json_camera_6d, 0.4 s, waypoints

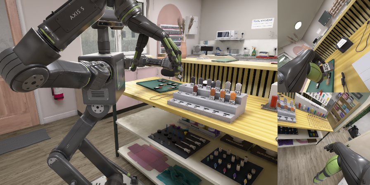R 43 -71 487, 2 96 28, 99 1 -10, 96, tips 15 -12 123, 21 106 124, 4 106 125, -13 107 122, -28 104 102. L 318 -132 1366, 23 66 72, -65 65 -39, 16, tips 15 -25 124, 16 -68 125, 6 -44 67, -9 -41 60, -21 -41 54. Base. Camera 421, -2 -96 -28
{"right": {"position": [0.043, -0.071, 0.487], "rotation": [0.102, -0.282, 0.954, 0.995, 0.009, -0.104], "gripper": 0.096, "thumb": [0.015, -0.012, 0.123], "index": [0.021, 0.106, 0.124], "middle": [0.004, 0.106, 0.125], "ring": [-0.013, 0.107, 0.122], "little": [-0.028, 0.104, 0.102]}, "left": {"position": [0.318, -0.132, 1.366], "rotation": [0.725, 0.373, -0.579, -0.648, 0.653, -0.392], "gripper": 0.016, "thumb": [0.015, -0.025, 0.124], "index": [0.016, -0.068, 0.125], "middle": [0.006, -0.044, 0.067], "ring": [-0.009, -0.041, 0.060], "little": [-0.021, -0.041, 0.054]}, "base": [0.000, 0.000, 0.000]}

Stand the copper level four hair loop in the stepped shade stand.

{"right": {"position": [0.043, -0.071, 0.487], "rotation": [0.102, -0.282, 0.954, 0.995, 0.009, -0.104], "gripper": 0.096, "thumb": [0.015, -0.012, 0.123], "index": [0.021, 0.106, 0.124], "middle": [0.004, 0.106, 0.125], "ring": [-0.013, 0.107, 0.122], "little": [-0.028, 0.104, 0.102]}, "left": {"position": [0.321, -0.132, 1.360], "rotation": [0.706, 0.396, -0.587, -0.670, 0.644, -0.371], "gripper": 0.000, "thumb": [0.016, -0.030, 0.123], "index": [0.015, -0.063, 0.125], "middle": [0.006, -0.044, 0.067], "ring": [-0.010, -0.041, 0.060], "little": [-0.021, -0.041, 0.054]}, "base": [0.000, 0.000, 0.000]}
